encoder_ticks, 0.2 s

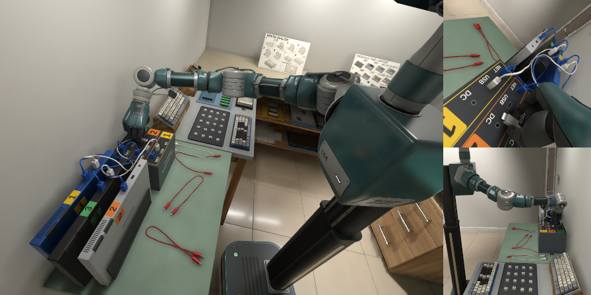R joints 64 41 -58 51 103 -79 -89, 638 -268 165, 11 0 -99, 5 100 0, 2, tips 15 34 124, 16 59 125, 7 44 70, -10 41 62, -21 39 56. Torso joints 792. Base. Camera 440 329 716, -14 -72 -68, -99 4 16
2771,2517,1386,2628,3219,1151,1035,2,15,34,124,16,59,125,7,44,70,-10,41,62,-21,39,56,792,0,0,2048

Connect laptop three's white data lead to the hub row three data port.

2772,2516,1386,2626,3219,1150,1038,0,16,44,121,17,50,122,7,44,67,-10,41,59,-20,40,55,792,0,0,2048
